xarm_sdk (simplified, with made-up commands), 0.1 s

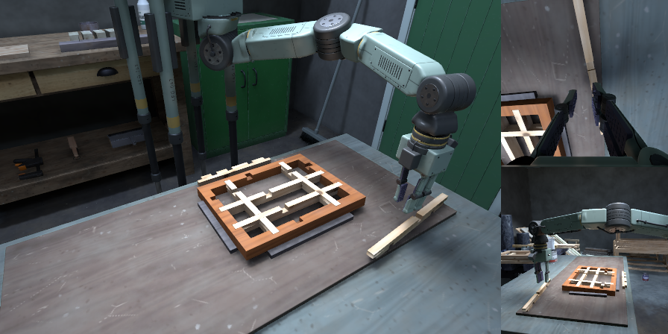R 894 -43 93, -1 0 -100, 93 -35 -1, 26. Base. Camera 1028 -672 538, -59 59 -55, 71 71 0
arm.set_servo_cartesian([893.6, -42.6, 92.7, -179.6, 0.0, 69.2])
arm.set_gripper_position(183)
base.move(0.0, 0.0, 0.0)

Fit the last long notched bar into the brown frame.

arm.set_servo_cartesian([911.0, -38.5, 74.7, -180.1, 0.0, 78.2])
